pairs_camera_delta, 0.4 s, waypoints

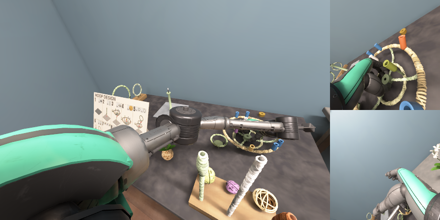R 424 -65 -47, -58 -43 69, 81 -40 43, 96, tips 15 -12 123, 21 106 124, 4 106 125, -13 107 122, -28 104 102. L 411 129 580, 5 74 68, 0 68 -74, 25, tips 16 -28 124, 23 -67 125, 6 -69 125, -10 -40 65, -22 -39 59. Base. Head 48 28. Camera 521, -15 -80 -57

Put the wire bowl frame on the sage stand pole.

R: position x=+0 y=+0 z=+0 | L: position x=+0 y=+1 z=+0 rotation rx=-0.1 ry=+0.1 rz=+0.0 grip=-17 thumb thumb_x=+4 thumb_y=-40 thumb_z=-19 index index_x=-3 index_y=+22 index_z=-8 middle middle_x=-1 middle_y=+21 middle_z=-9 ring ring_x=+0 ring_y=+0 ring_z=-4 little little_x=+1 little_y=+0 little_z=-4 | base forward=+0 left=+0 turn_left=+0.0 | head pan=-0.1 tilt=+0.0
